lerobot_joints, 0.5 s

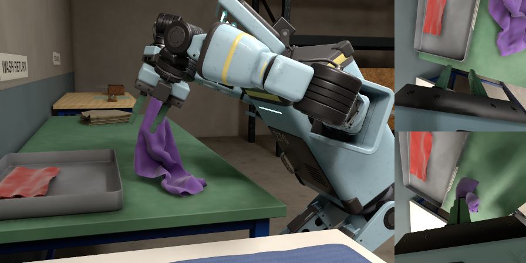R joints 144 23 -75 90 98 -97 -59, 544 -57 265, 27 19 -94, -73 -60 -33, 2. L joints 141 53 -83 97 -84 80 -48, 604 260 211, 41 -27 -87, -90 0 -43, 41. Torso joints 288. Base. Camera 682 1133 339, -22 -96 -17, -97 23 1
{"right_j1.pos": 144.2, "right_j2.pos": 23.3, "right_j3.pos": -74.6, "right_j4.pos": 90.2, "right_j5.pos": 97.7, "right_j6.pos": -96.5, "right_j7.pos": -58.7, "right_grip.pos": 2, "left_j1.pos": 141.0, "left_j2.pos": 53.5, "left_j3.pos": -83.2, "left_j4.pos": 96.5, "left_j5.pos": -83.7, "left_j6.pos": 79.9, "left_j7.pos": -48.4, "left_grip.pos": 37, "t1.pos": 287.6, "forward.pos": 0.0, "left.pos": 0.0, "turn_left.pos": 0.0}

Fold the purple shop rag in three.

{"right_j1.pos": 150.2, "right_j2.pos": 25.2, "right_j3.pos": -75.0, "right_j4.pos": 93.1, "right_j5.pos": 92.5, "right_j6.pos": -94.8, "right_j7.pos": -43.5, "right_grip.pos": 2, "left_j1.pos": 141.1, "left_j2.pos": 53.5, "left_j3.pos": -83.2, "left_j4.pos": 96.5, "left_j5.pos": -83.7, "left_j6.pos": 80.0, "left_j7.pos": -48.3, "left_grip.pos": 37, "t1.pos": 286.9, "forward.pos": 0.2, "left.pos": -0.1, "turn_left.pos": 0.0}
